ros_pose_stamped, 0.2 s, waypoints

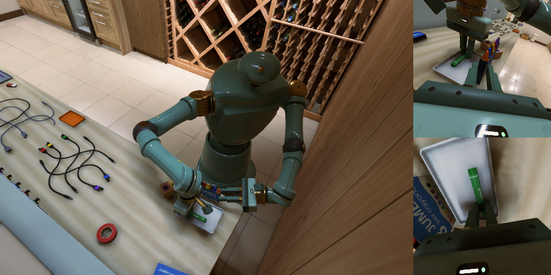R 600 -372 866, 1 0 -100, 77 -64 1, 14. L 585 -245 916, -31 -92 -25, -95 32 0, 20. Camera 954 -421 1658, -65 18 -74, 22 97 4
right_pose: {position: {x: 0.5997, y: -0.3717, z: 0.8661}, orientation: {x: 0.907, y: 0.422, z: 0.005, w: 0.002}}
right_gripper: {position: 0.0137}
left_pose: {position: {x: 0.5851, y: -0.2446, z: 0.9162}, orientation: {x: 0.461, y: -0.640, z: 0.358, w: 0.499}}
left_gripper: {position: 0.0201}

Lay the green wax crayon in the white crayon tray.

right_pose: {position: {x: 0.5995, y: -0.3715, z: 0.8662}, orientation: {x: 0.907, y: 0.422, z: 0.004, w: 0.002}}
right_gripper: {position: 0.0237}
left_pose: {position: {x: 0.5853, y: -0.2447, z: 0.9161}, orientation: {x: 0.461, y: -0.640, z: 0.358, w: 0.499}}
left_gripper: {position: 0.0200}
